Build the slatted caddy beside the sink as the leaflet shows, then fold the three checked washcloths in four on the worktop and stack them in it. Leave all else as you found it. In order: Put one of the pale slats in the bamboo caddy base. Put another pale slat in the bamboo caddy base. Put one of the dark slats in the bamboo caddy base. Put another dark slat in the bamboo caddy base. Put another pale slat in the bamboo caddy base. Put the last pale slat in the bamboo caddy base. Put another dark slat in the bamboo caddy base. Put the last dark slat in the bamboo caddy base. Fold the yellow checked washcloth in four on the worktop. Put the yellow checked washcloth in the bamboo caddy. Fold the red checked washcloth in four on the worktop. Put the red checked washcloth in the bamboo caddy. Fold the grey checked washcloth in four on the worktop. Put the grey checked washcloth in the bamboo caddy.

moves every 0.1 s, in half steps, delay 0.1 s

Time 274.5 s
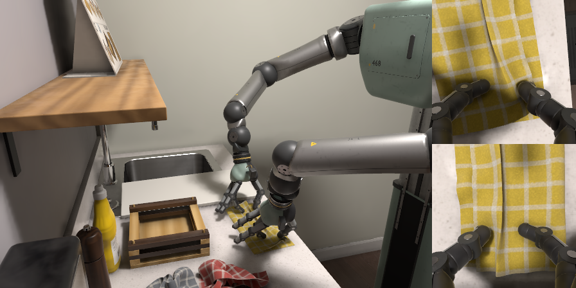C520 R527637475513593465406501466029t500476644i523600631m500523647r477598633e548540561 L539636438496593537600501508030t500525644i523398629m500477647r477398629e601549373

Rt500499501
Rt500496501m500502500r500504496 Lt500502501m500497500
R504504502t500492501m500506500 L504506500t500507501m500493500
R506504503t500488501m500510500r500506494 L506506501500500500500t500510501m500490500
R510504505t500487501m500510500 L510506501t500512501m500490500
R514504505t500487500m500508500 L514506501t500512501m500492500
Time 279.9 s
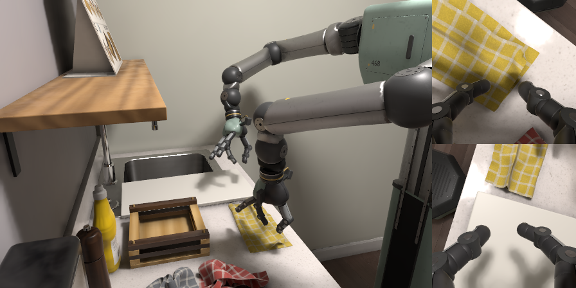C520 R521608511512585448418479446029t500476645i523602629m500522647r477603629e563522598 L538625434507599512569504428029t500525645i523398630m500477647r477397629e585528380

R492482543496492502500 L498504498493530507500
R492484543496492502500 L498504498495530508500
R492482543496494502500 L500504498495530506500
R492482541496494502500e499486506 L500504500493530505500
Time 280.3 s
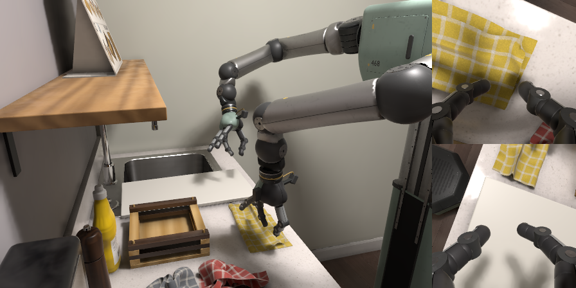C520 R518605521515583447422477442029t500476645i523602629m500522647r477603629e566519601 L537626434504600506550503414029t500525645i523398630m500477647r477397629e583527382

R492484541498494502500e498484504 L500506500493528505500
R493486536498494502500 L500504500495524506500
R496490526498494500500 L500502498497518506500
R499492516 L500500496498512504500
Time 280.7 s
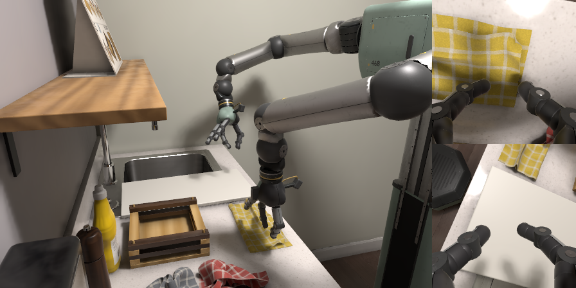C520 R516601531516582445425474439029t500476645i523602629m500522647r477603629e567516604 L536628434501600501530501404029t500525645i523398630m500477647r477397629e582525384

R501494506 L500500496498506502500
L502498498500502500500
hold
hold
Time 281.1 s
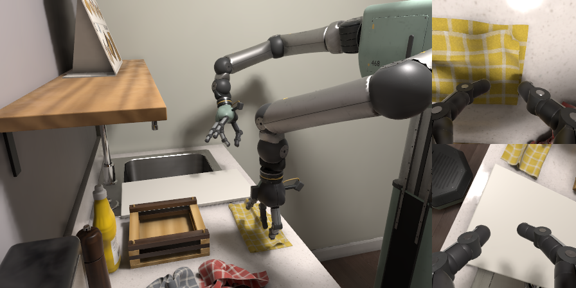C520 R515600532517582445426474438029t500476645i523602629m500522647r477603629e567516604 L536628434500600500526500403029t500525645i523398630m500477647r477397629e582525384

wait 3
L502500496
hold
hold
L504502500
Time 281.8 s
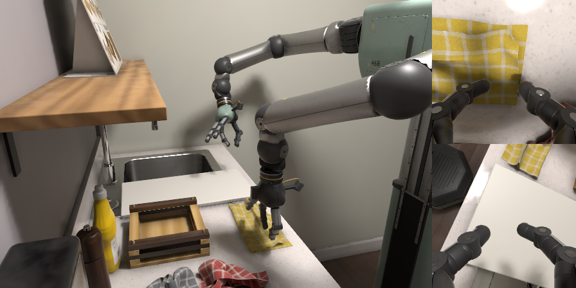C520 R515600532517582445425474439029t500476645i523602629m500522647r477603629e567516604 L536628434500600500526500403029t500525645i523398630m500477647r477397629e582525384

L504506502
L504512504
L503516508
L503520510
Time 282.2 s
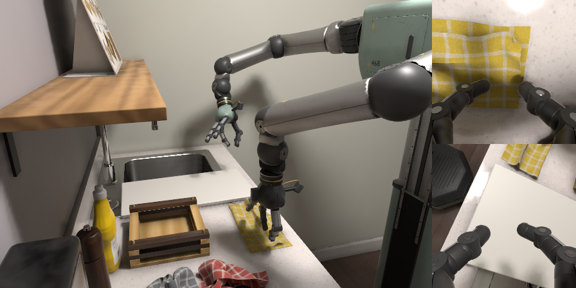C520 R515600532517582445425474438029t500476645i523602629m500522647r477603629e567516604 L536631435500600500526500403029t500525645i523398630m500477647r477397629e581527385

L503522508500502500500
L504520504
L504516502
L502512502
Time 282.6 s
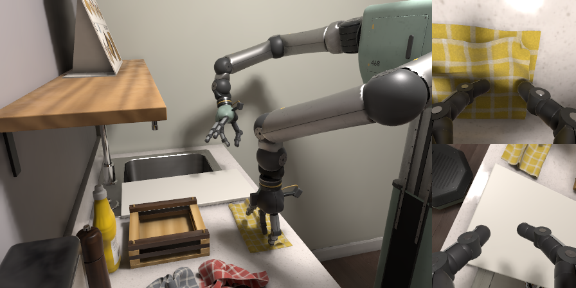C520 R515600532517582445425474439029t500476645i523602629m500522647r477603629e567516604 L536635436500600500525500403029t500525645i523398630m500477647r477397629e581529387

L502508500
L502506500
hold
hold
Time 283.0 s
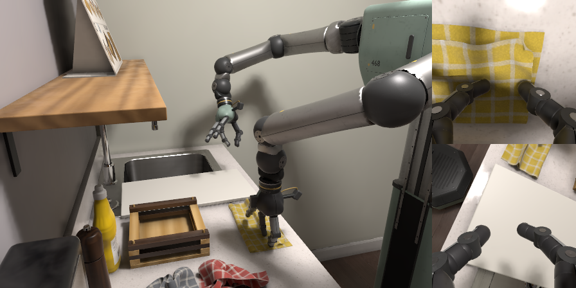C520 R516600532517582445425474439029t500476645i523602629m500522647r477603629e567516604 L536636437500600500525500403029t500525645i523398630m500478647r477397629e581530388

Lm500499500
hold
L504504498
Lt500498500m500501500
Lt500495500m500504500
hold
Lt500495500m500504500
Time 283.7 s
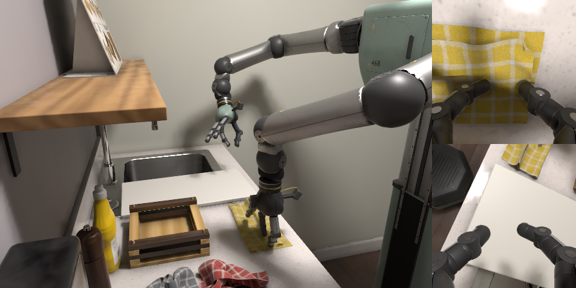C520 R515600532517582445425474438029t500476645i523602629m500522647r477603629e567516603 L536636437500600500525500403026t500523645i523398630m500479646r477397629e581530389

L502504498500500500500t500495500m500504500
Lt500495500m500504500
Lt500495500m500504500
L504504498t500495500m500504500
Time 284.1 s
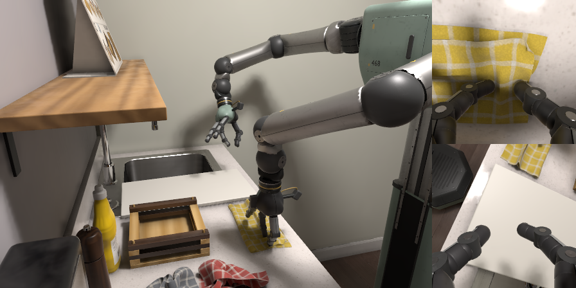C520 R515600532517582445425474439029t500476645i523602629m500522647r477603629e567516603 L536636437500600499525499403018t500519645i523398630m500483646r477397629e581530389

Lt500495500m500504500
Lt500495500m500504500
Lt500496500m500504500
Lt500496500m500504500
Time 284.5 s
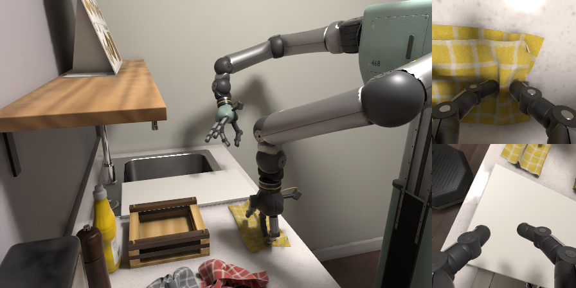C520 R515600532517582445425474439029t500476645i523602629m500522647r477603629e567516603 L536636437500600499525499403009t500514645i523398630m500487646r477397629e581530389

Lt500501500m500505500
Lt500501500m500505500
L504504498t500499499m500502499
Lt500488495i500501500m500516492r500503503
Lt500478490i500504503m500530483r500506505
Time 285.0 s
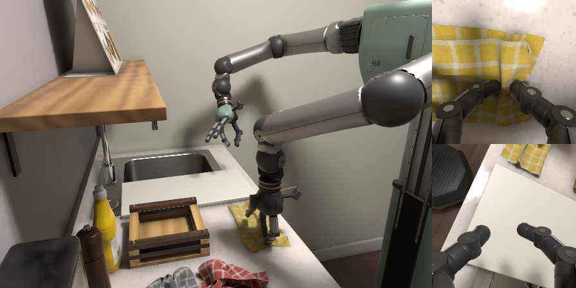C520 R515600533517582445425474439029t500476645i523602629m500522647r477603629e567516603 L536636437500600499525500403008t500515645i523398630m500489647r477397629e581530389

Lt500472485i500506505m500537475r500506505
Lt500475486i500506504m500533477r500506505
Li500504503r500506505
Li500503502r500507505
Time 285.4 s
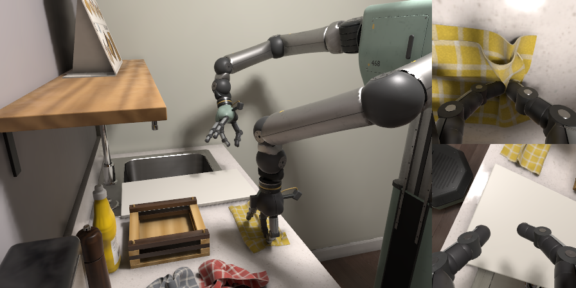C520 R515600532517582445425474438029t500476645i523602629m500522647r477603629e567516603 L536636437500600499525500403000t500511644i523409638m500494644r477404635e581530389

Lr500507505
L504500498
L502496500i500499499r500505503
L502492500r500503502
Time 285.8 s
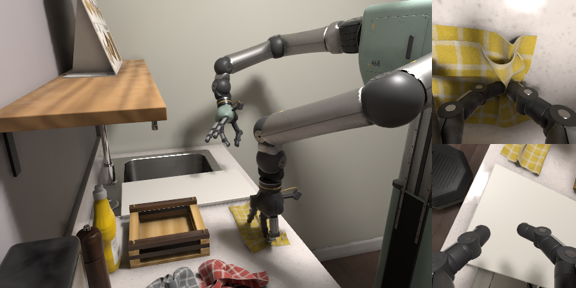C520 R515600532517582445425474439029t500476645i523602629m500522647r477603629e567516603 L536636437500600499525499403000t500511644i523413641m500494644r477411640e581530389

L502486500r500503501
L502480502r500502501
L502478504502500500500r500502501
L501476506504500500500r500504502
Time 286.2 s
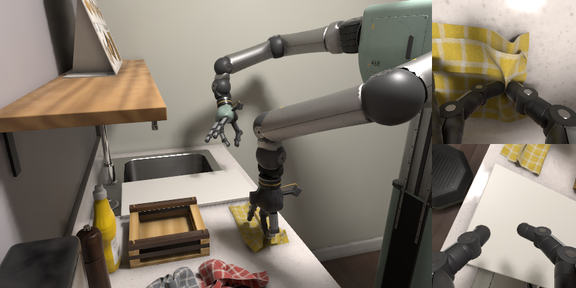C520 R515600532517582445425474439029t500476645i523602629m500522647r477603629e567516604 L536633438500600500525500403000t500511644i523416643m500494644r477415642e581529388

L501474510508500503500
L499472514510500503500e501484488
L499472516512500503500r500503501
L498472520512500503500
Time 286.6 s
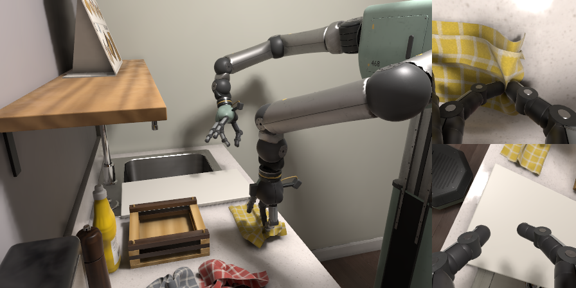C520 R515601532517582445425474438029t500476645i523602629m500522647r477603629e567516604 L535628440498600505525506403000t500511644i523416643m500494644r477419644e581527386

L496472524512500503500r500503501
L496476522510500503500
L496476524510500503500
L496478526510500501500
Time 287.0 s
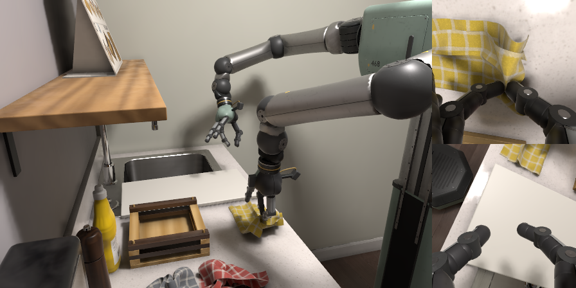C520 R515600532517582445425474439029t500476645i523602629m500522647r477603629e567516604 L534622446496599514525515404000t500511644i523416643m500493644r477422645e582525383

L496480526510500501500
L496484528508500503500
L495486530508500503500
L495490532508500503500
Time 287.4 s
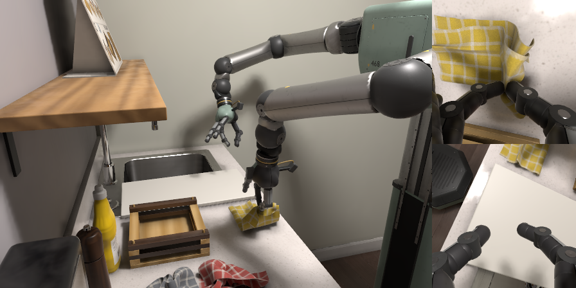C520 R515600532517582445425474439029t500476645i523602629m500522647r477603629e567516604 L532619452495598520525520405000t500511644i523416643m500493644r477422645e582525384

L493494530506500503500
L494496528504500500500
L496498526504500500500
L498498518504500502500
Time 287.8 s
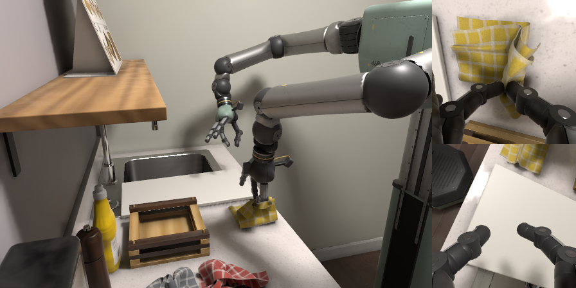C520 R515600532517582445425474439029t500476645i523602629m500522647r477603629e567516604 L530618459494597524525525406000t500511644i523416643m500493644r477422645e580526387

L501498510
hold
L502498500
hold
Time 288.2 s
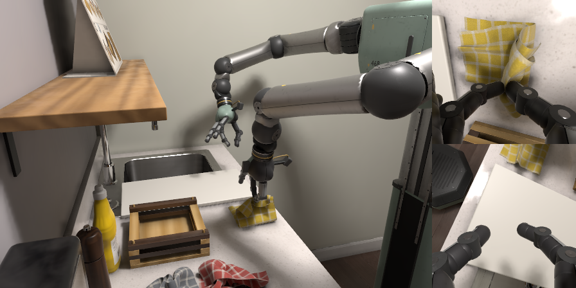C520 R515600532517582445425474438029t500476645i523602629m500522647r477603629e567516604 L530617461493597525524526406000t500511644i523416643m500493644r477422645e580526388

hold
hold
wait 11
L502500502
L501502506498500500500
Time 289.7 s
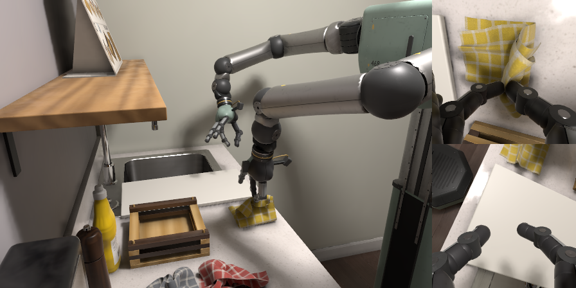C520 R515600532517582445425474439029t500476645i523602629m500522647r477603629e567516604 L529617461493597525524526406000t500511644i523416643m500493644r477422645e580526388

L501506512496500498500
L499510516494500497500
L498512522492500499500
L496514524490500499500
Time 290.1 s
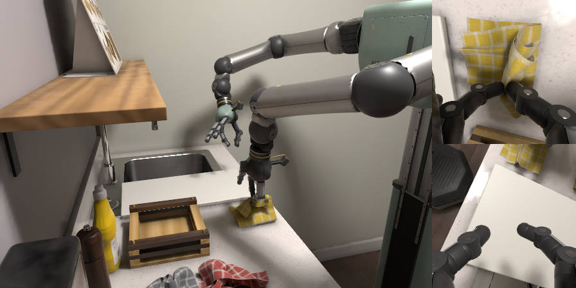C520 R515600532517582445425474438029t500476645i523602629m500522647r477603629e567516604 L529619464495597522525522406000t500511644i523416643m500493644r477422645e578527392

L496516524490500497500
L498518524492500497500
L500518522490500499500
L498520520488500499500
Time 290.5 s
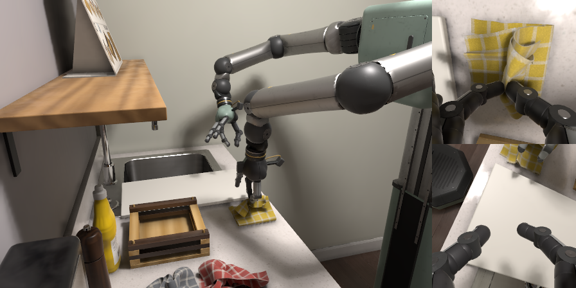C520 R515601532517582445425474439029t500476645i523602629m500522647r477603629e567516604 L528624470497599514525514404000t500511644i523416643m500493644r477422645e574528406

L498518518490500499500
L501516514492500499500
L501510508494500499500
L500504504
